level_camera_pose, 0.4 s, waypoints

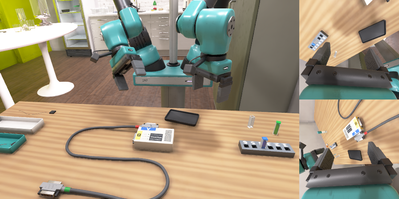R -75 255 616, 32 69 -64, -65 66 38, 94. L 169 272 541, 0 100 0, -49 0 87, 94. Camera 434, -2 48 88, 100 5 0
R481564404532569436435566538094 L542568385500600500451500587094

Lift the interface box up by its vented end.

R489568402530548418461585535063 L526575379500600499484501599094
